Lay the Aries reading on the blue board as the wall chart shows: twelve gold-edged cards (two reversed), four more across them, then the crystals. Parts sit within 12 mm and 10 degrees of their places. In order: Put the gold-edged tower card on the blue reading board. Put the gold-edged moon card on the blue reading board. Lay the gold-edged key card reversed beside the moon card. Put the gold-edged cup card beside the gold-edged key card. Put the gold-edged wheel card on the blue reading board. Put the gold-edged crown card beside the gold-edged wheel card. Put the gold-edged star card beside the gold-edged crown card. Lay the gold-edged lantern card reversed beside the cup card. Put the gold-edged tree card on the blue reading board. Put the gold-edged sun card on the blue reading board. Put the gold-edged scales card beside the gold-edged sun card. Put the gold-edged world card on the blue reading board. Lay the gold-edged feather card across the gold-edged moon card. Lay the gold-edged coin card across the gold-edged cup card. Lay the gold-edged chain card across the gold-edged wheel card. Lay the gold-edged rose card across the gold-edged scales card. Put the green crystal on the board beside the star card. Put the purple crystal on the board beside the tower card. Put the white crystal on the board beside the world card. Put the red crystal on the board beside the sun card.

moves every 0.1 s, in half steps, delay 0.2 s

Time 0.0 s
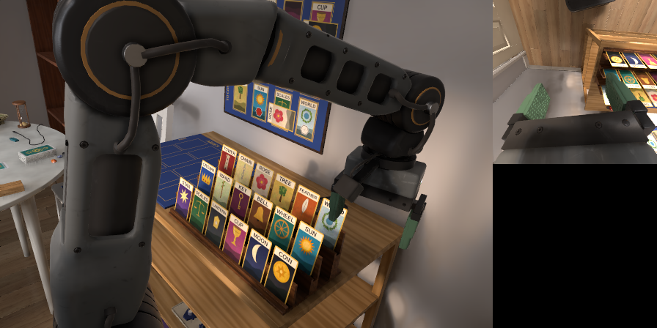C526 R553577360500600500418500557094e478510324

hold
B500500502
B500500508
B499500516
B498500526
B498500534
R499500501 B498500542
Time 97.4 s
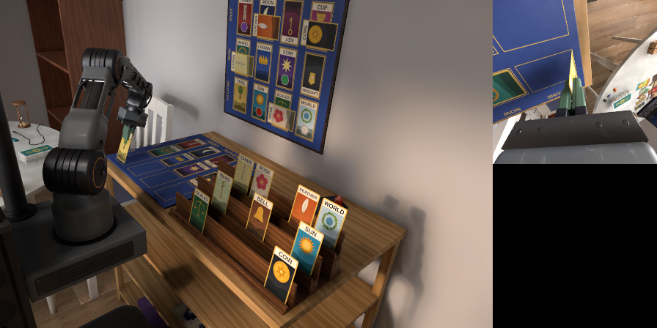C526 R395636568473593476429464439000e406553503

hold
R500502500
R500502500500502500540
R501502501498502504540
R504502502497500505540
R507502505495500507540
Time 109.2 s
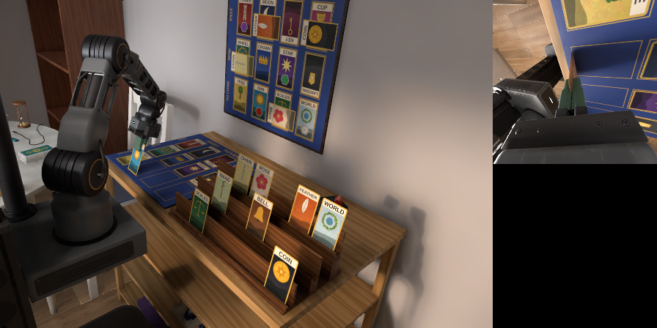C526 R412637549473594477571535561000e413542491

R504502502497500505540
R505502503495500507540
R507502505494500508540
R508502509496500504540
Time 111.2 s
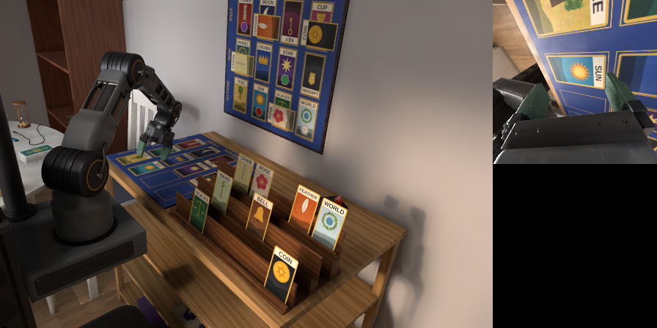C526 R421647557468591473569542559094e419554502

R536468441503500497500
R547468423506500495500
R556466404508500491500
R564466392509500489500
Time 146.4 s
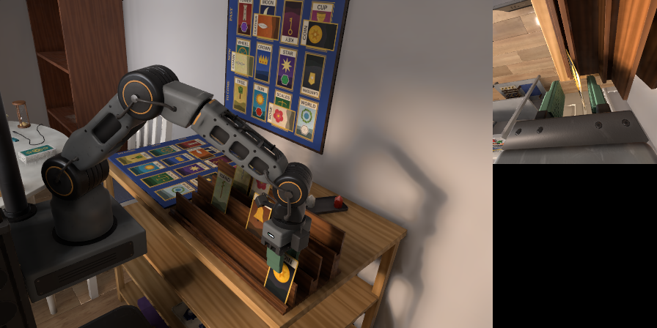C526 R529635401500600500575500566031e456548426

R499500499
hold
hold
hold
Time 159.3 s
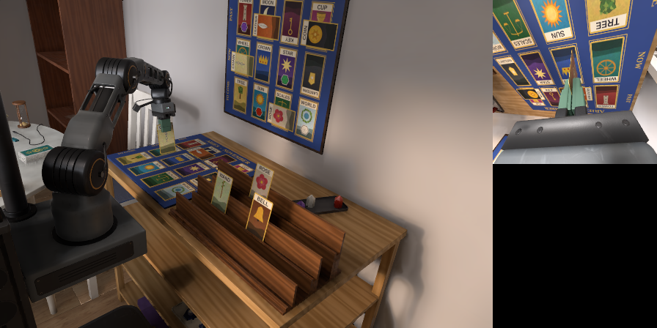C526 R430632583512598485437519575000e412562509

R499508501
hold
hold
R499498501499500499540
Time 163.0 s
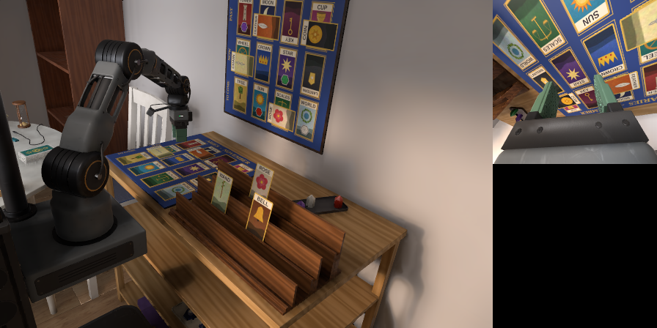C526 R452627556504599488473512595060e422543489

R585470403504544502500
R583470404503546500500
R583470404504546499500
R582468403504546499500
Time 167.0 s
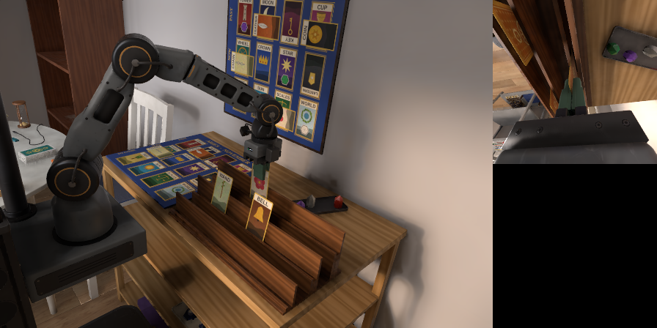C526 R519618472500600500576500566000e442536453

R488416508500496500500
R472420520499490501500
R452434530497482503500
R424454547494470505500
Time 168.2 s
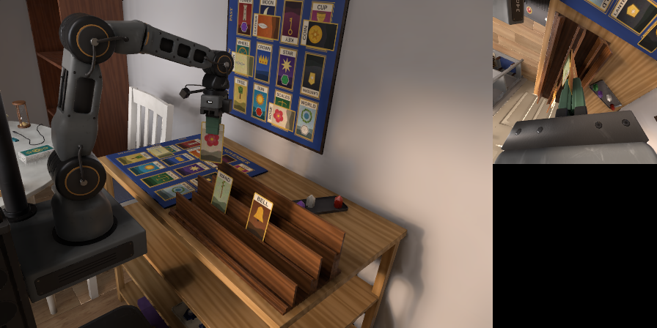C526 R478597497499598482511518598000e415527453

R400570562486438499500
R405574561487442498500
R406578563489448497500
R413578559492456497500
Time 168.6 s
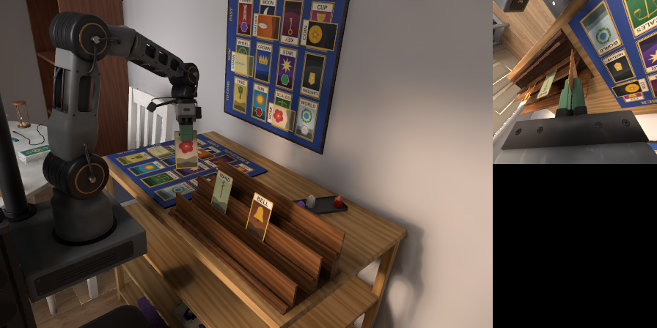C526 R457611510510596473467528590000e412527458

R422574554495464497500
R440572541497474497500
R457566527499484499500
R475554517
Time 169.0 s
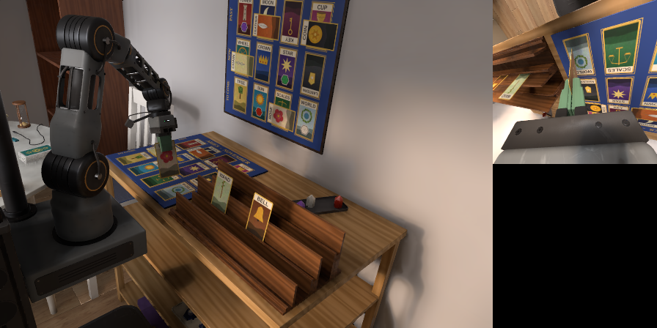C526 R440626522521594472443535574000e411530470

R487540509500496500500
R496522504
hold
hold
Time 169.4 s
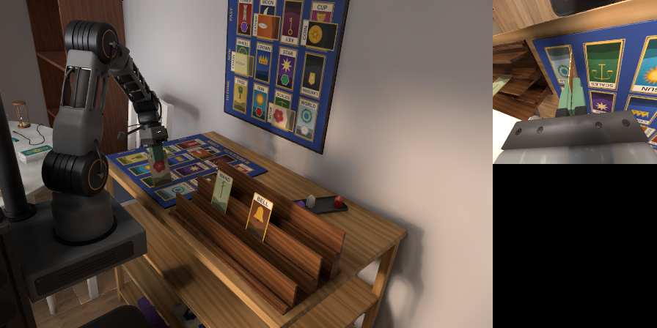C526 R435636525524593473439536570000e411533476

hold
R499502501497500500540
R497502503495500497540
R497502505492500494540
R495502507493500493540
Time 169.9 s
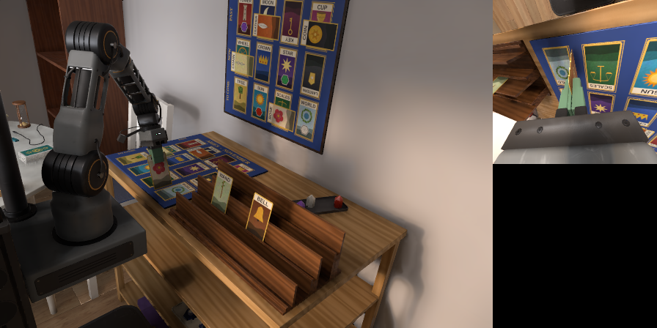C526 R435637525524593472439537570000e411534477

R495502507496500496540
R491502508499500499540
R489504512500500500540
R486508515500500500540
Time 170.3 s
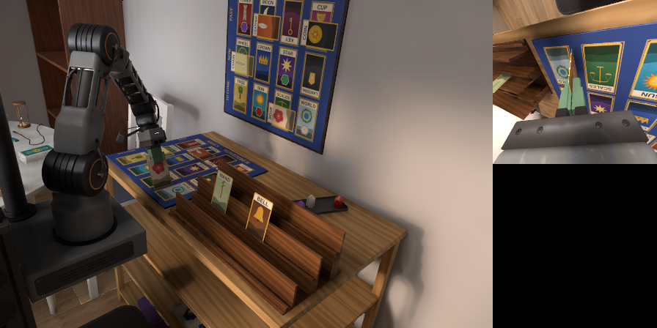C526 R434637526527591468440542568000e410535480

R486514518500500500540
R485518516500500500540
R486522518500500500540
R486526515500500500540
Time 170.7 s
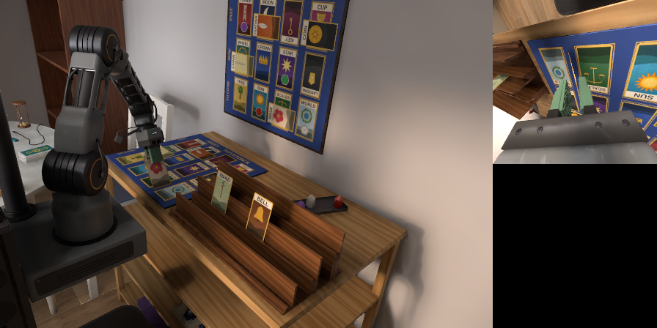C526 R432639529528591468441542568021e409536483

R489532512500500500540
R489532512501500501540
R491518511501500501537
R492502509
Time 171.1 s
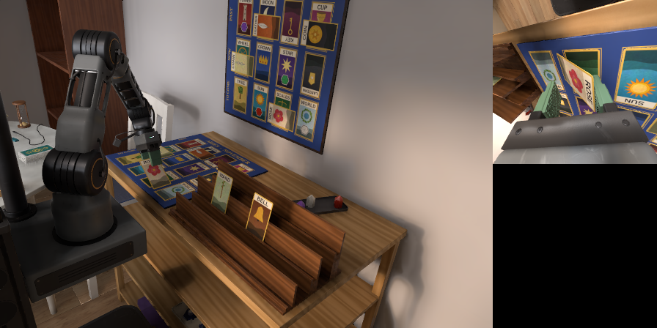C526 R429645532528590468441543568061e408540489

hold
hold
R500500500
hold
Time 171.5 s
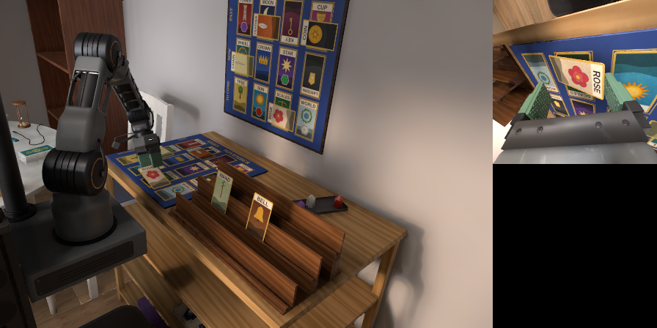C526 R427646534527591468440542568094e408541490

R501498499500500500460
R516486494500502500460
R533474486501506501460
R555462478503510503500
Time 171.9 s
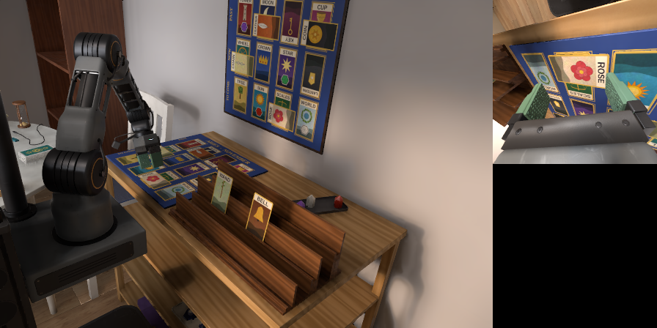C526 R427646534527591468440542569094e408540489

R574456469505514503460
R593452463507520505463
R604450458507524505500
R610450455510528505500
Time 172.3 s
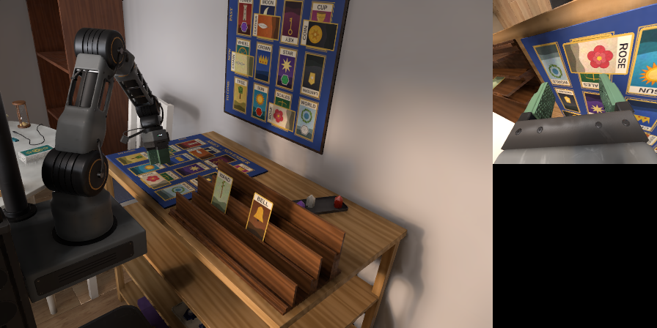C526 R440638529522592469445539574065e414536481

R612450454512532505500
R614450454512534505500
R616450455512534505500
R614456457514536504500
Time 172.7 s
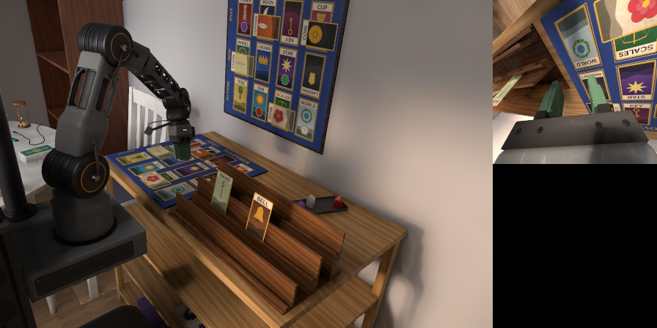C526 R463628520512595472461530587042e422533471

R617462454515538502500
R619476453514540501500
R622486453514540501500
R623494454516538499500
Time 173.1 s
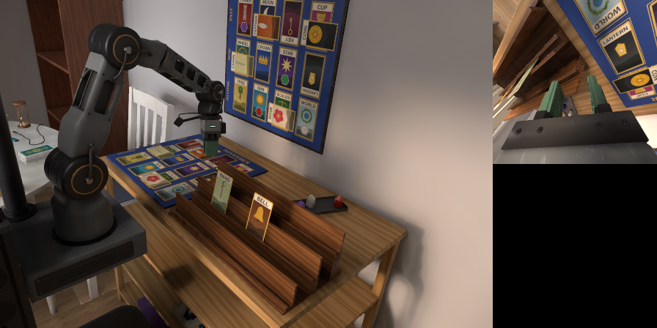C526 R487619510503598481485520597042e431534467

R623498454516536499500
R621500456514534498500
R617506457513530496500
R600520464509524495500
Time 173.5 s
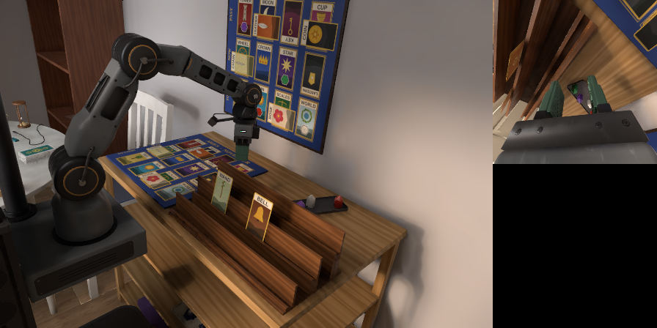C526 R512618500498600491512509599042e445540465

R582540469506518497500
R565566477504512499500
R553586482503508497500
R537590488503506497500
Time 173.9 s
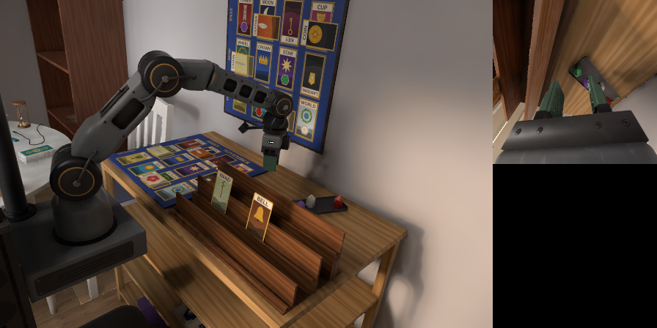C526 R532623493499600498528502596042e458550464

R527582492
R517566495501502499500
R511548498
R504526499
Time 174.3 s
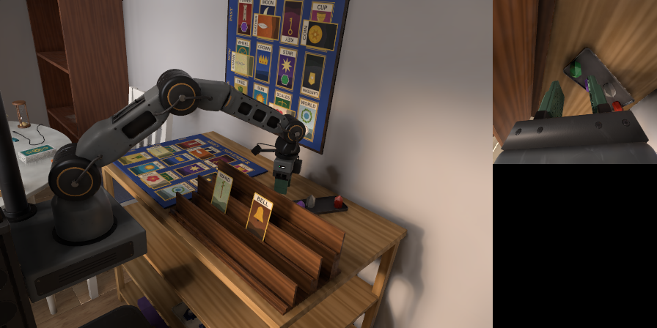C526 R540640490499600500532501595042e465559465

hold
hold
hold
R500512500500504500500
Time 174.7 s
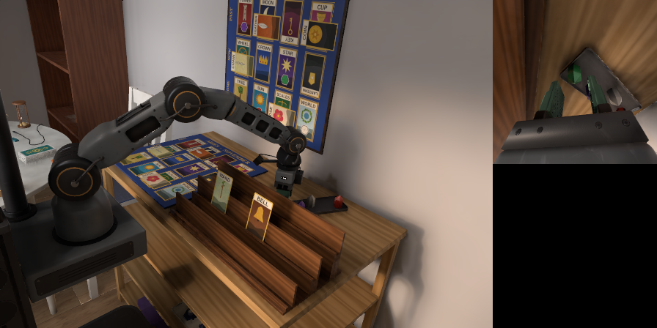C526 R540645489500600500532500595042e466561465

R497522500500506500500
R497532500
R499532501500502500500
R500532500500502500500
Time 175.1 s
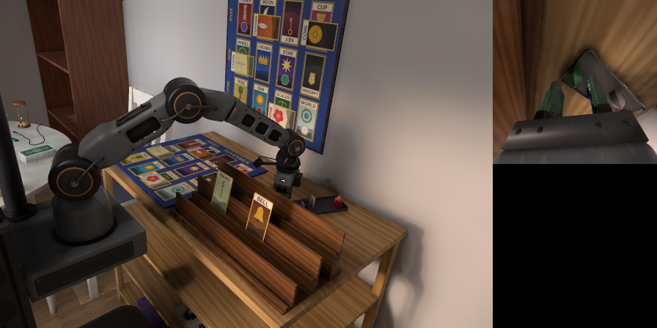C526 R540649489500600500535500594042e467562465

R500524500
R499512499
hold
R500502500
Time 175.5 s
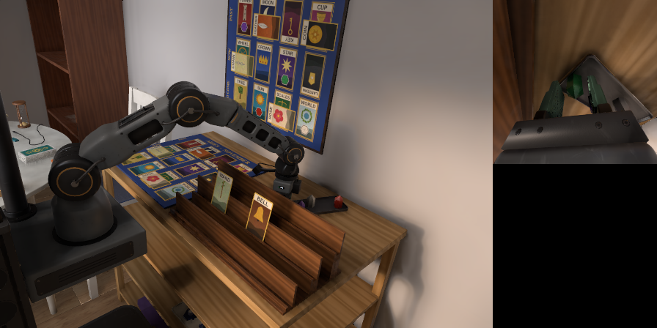C526 R540654489500600500535500594042e468564466

hold
R500500500500500500460
R500498500500500500460
R500500500500500500460
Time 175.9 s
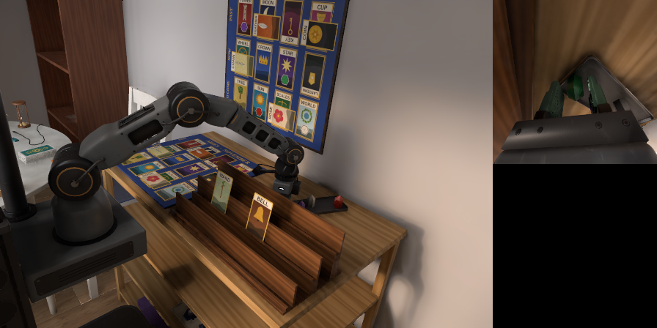C526 R540654489500600500535500594042e468564466

hold
R500500500500500500461
hold
hold
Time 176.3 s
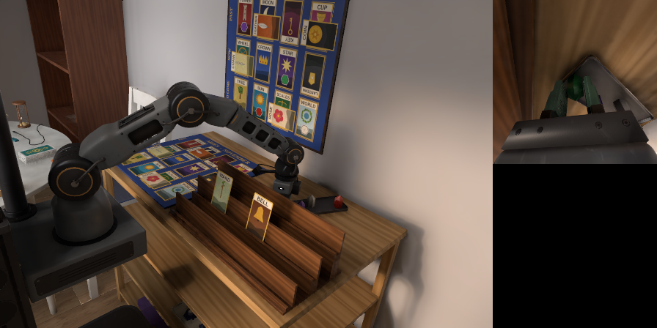C526 R540654489500600500535500594024e468564466

hold
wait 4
R497480503
R491456505
R479432513
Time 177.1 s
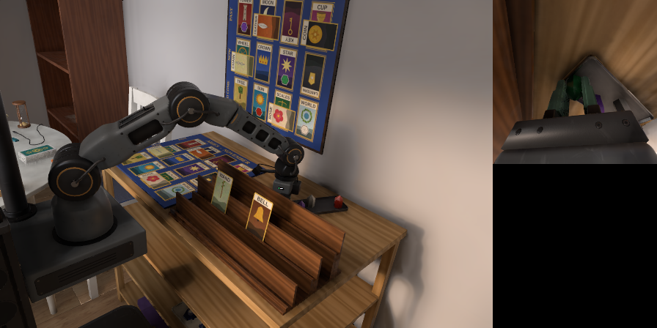C526 R540653489500600500535500594023e468564466

R466420525
R445418541
R425424554
R409434563
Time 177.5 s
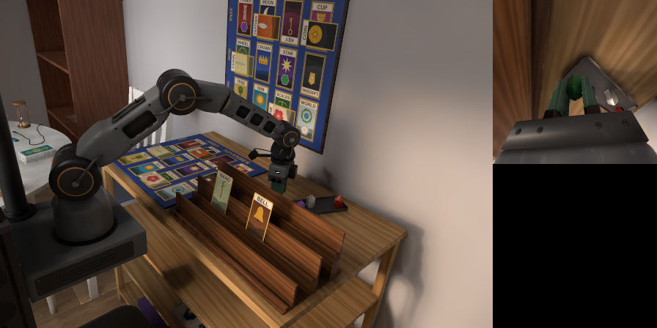C526 R533638494500600500535500594023e460554466

R403442568
R398448569
R397454571501498501500
R398466572
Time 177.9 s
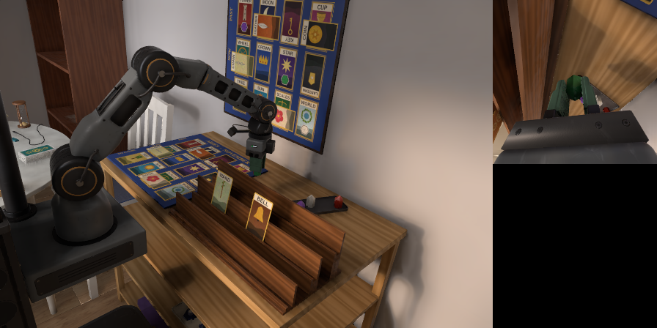C526 R514625508500600500535500594023e446542468

R398484572
R400512571499498501500
R400538571
R404554570
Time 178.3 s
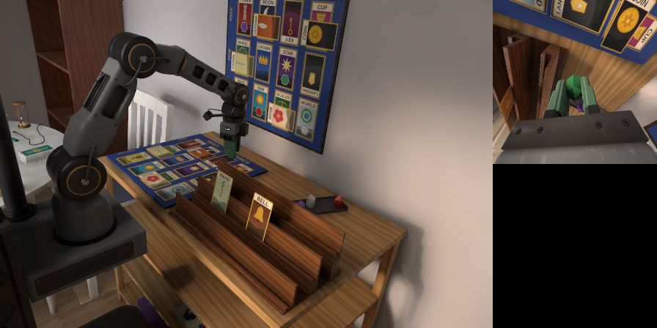C526 R493622523500600500534500594023e434537471

R404562567
R406564566
R407566564501498501500
R415564560
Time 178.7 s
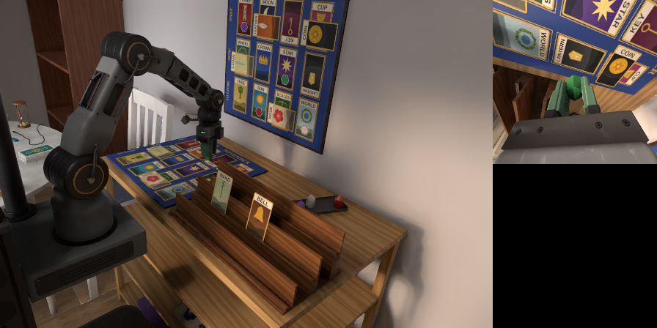C526 R473634537500600499534501594023e430539479

R426560553
R444556539
R462552529
R478542517
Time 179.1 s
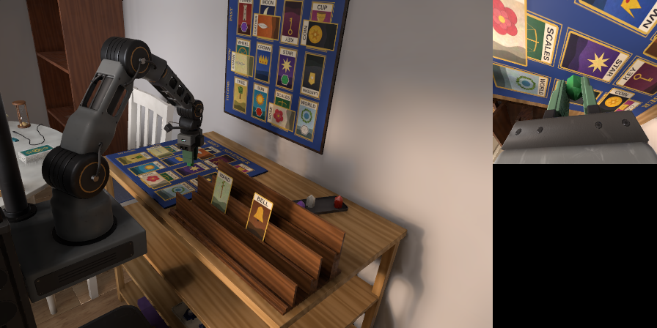C526 R457646548500600500533500594023e427543488

R487530509
R493516504
hold
hold
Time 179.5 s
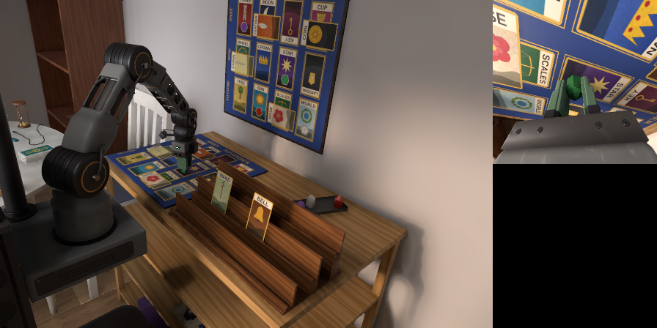C526 R453653550500600500533500594023e426547492

hold
R501502499500500500519
hold
hold
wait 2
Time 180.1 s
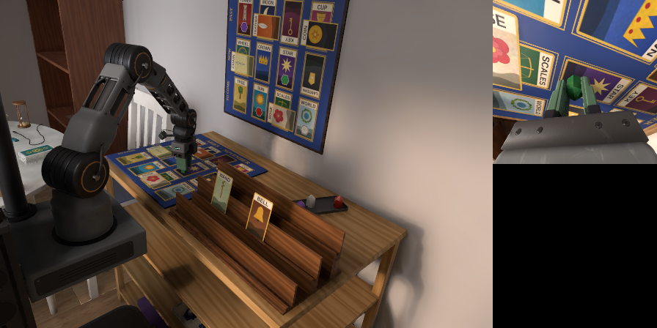C526 R453653550500600500533500594032e426547492

hold
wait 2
R500478500
R503454500
R507430496
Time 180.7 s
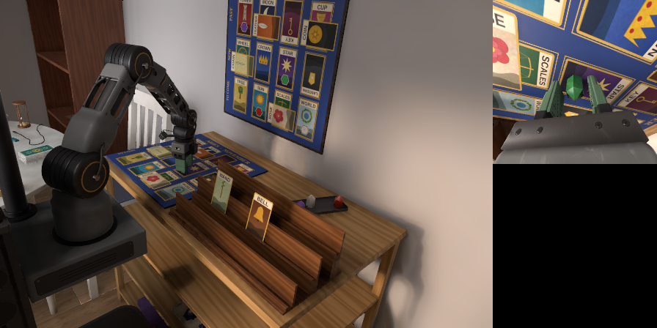C526 R454653550500600500533500594042e426546492

R518424490501504501500
R537432478503510503500
R559448466503514506500
R583462452502522509500
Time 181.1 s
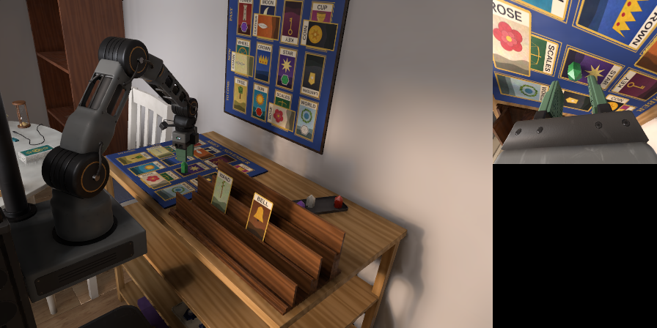C526 R456639549499600501535500594042e425540484

R599470443505532512500
R610474437506540513500
R614476435509544513500
R614482435512548513500
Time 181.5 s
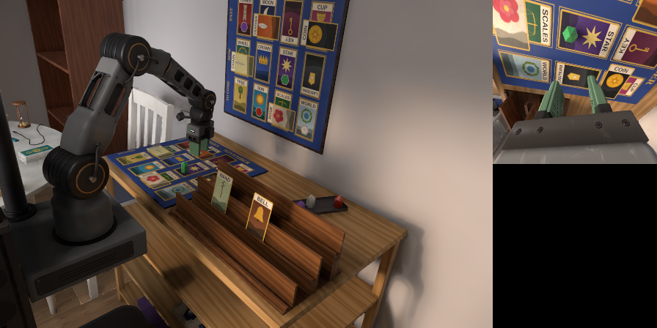C526 R474631538493600505552500586042e433539477

R616490434513552515500
R615504437515552514500
R615514437516552512500
R617522438519552510500
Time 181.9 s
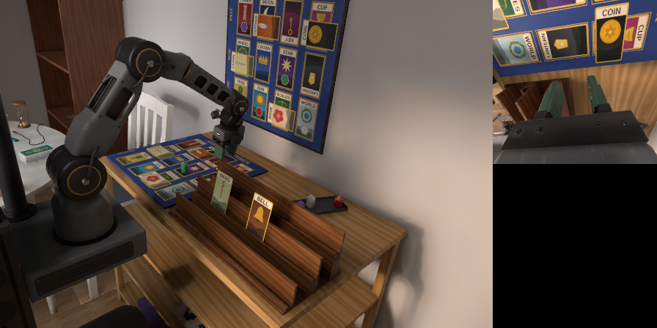C526 R498628525486598517578500562042e444542471

R618524437519552507500
R618524437518550505500
R617524438517548504500
R614524438515542502500
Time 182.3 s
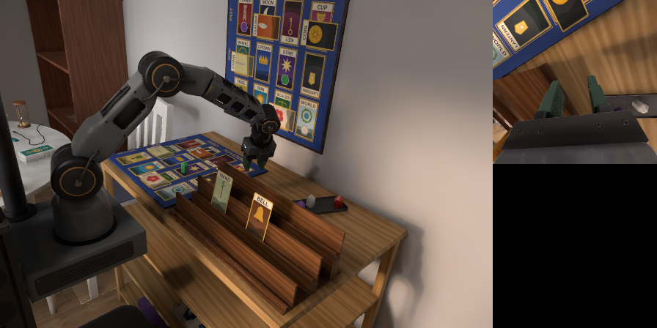C526 R522632512489593535596500530042e458550464

R609524442513536499500
R595526450511528498500
R574528460509520498500
R553528472504514499500
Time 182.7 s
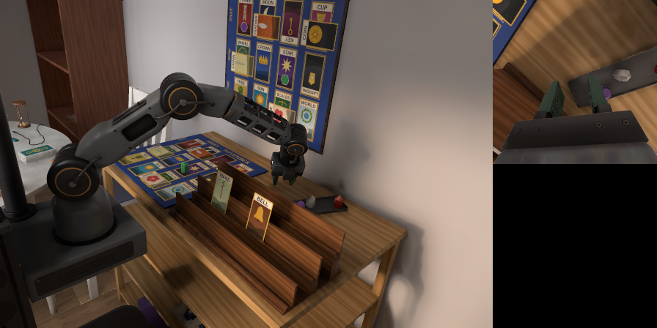C526 R545637499499589546600501501042e470563458

R536526484501508499500
R519516494501504499500
R506506497
hold
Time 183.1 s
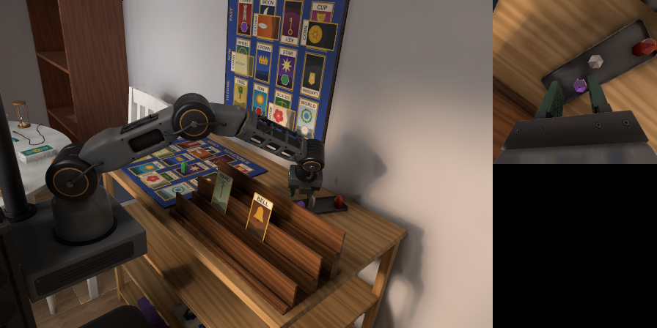C526 R555643493504587549600500492042e475571456

R500500500
R500502500500496500500
R499504501500484500500
R496512501500472500500
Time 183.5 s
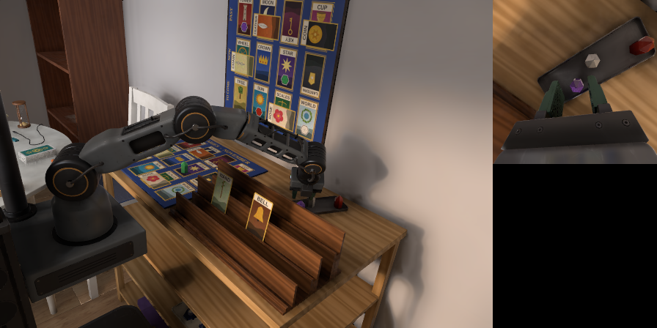C526 R556643493504587550600500492042e475571456

R497528500500478500500
R499542499500490500500
R500538500
R499528501
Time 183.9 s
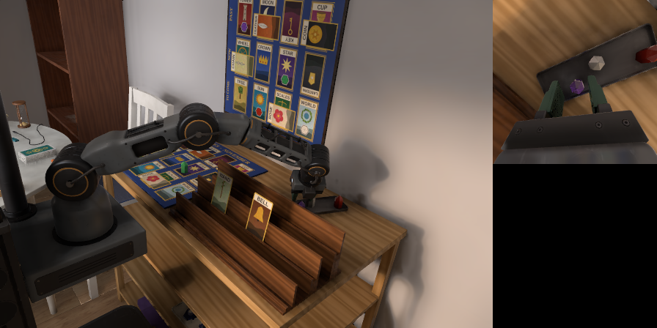C526 R555647493497587550600500506042e477577456

R499514501
R500506500
hold
hold
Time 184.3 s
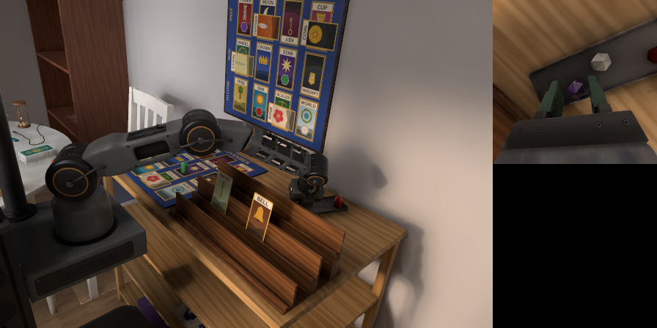C526 R555652493497587550600500506042e478579456

R500498500500500500460
R500498500500500500460
R500500500500500500460
hold
R500500500500500500460
hold
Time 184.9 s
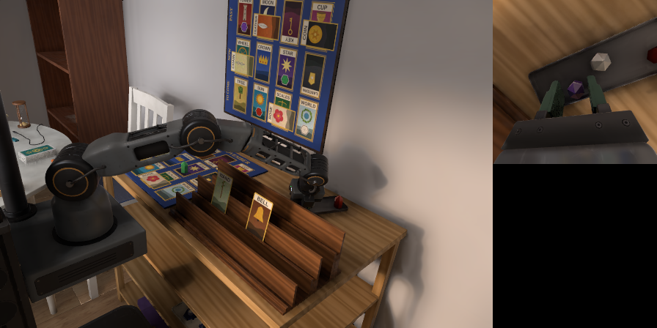C526 R555652493497587550600500506031e478579456

hold
hold
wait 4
R496480504
R491460511
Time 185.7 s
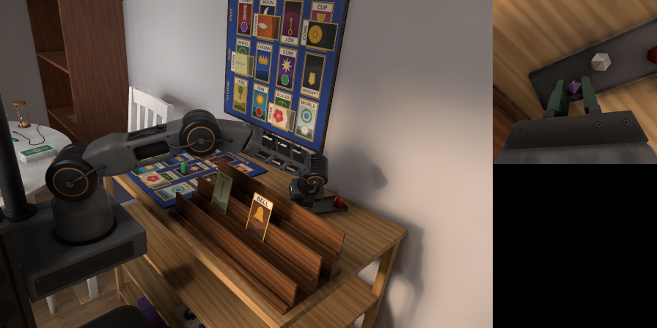C526 R555652493497587550600500506024e478579456

R479450524
R464458538
R446472559
R431486575
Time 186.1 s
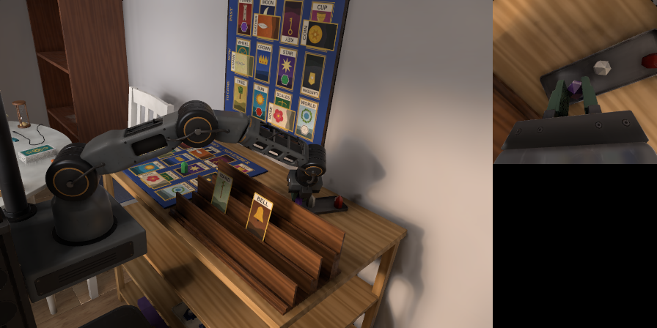C526 R551644498497587550600500506024e474571458

R417496590
R411500596
R410502597500498500500
R410504597
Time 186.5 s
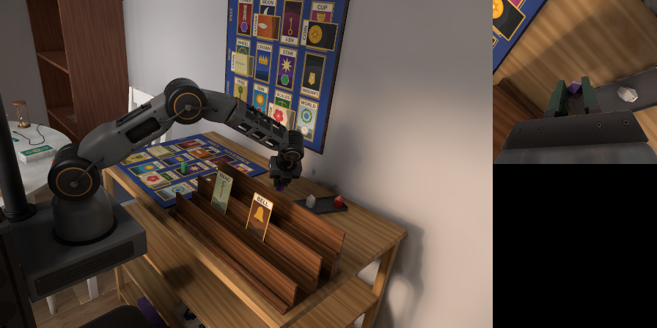C526 R535642515497587549600500506024e465559466

R410502597
R410502597
R410502597
R410502597501498501500
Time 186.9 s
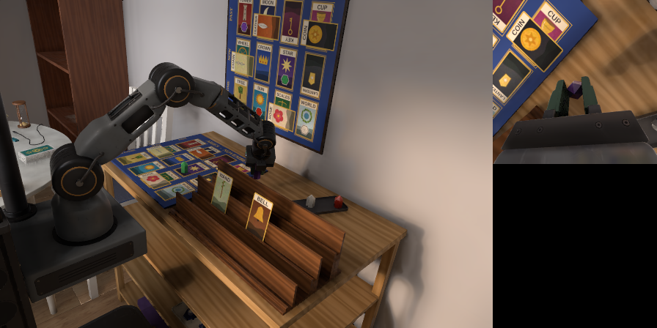C526 R518642533497587549600500507024e458554472

R411500598
R411502598
R410502597
R410502597500498500500
